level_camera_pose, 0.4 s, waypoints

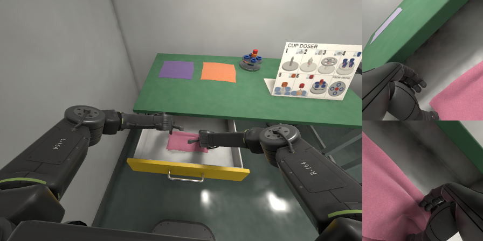R 115 716 437, 0 100 0, 10 0 100, 50, tips 13 8 104, 17 71 105, 3 71 105, -11 71 102, -23 73 92. L -54 653 480, 0 100 0, -9 0 -100, 44, tips 13 -11 104, 18 -68 105, 3 -67 106, -10 -68 102, -23 -70 92. Base. Head 5 50. Camera 1441, 0 77 64, 100 0 0
R529679359500600500510500600050t500500500i500500500m500500500r500500500l500500500 L487663370500600500491500400044t500500500i500500500m500500500r500500500l500500500 B500500500 E500500

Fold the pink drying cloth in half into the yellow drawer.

R529679358500600499510501600081t500480498i500515500m500521499r500515500l500512495 Li500499500r500500501
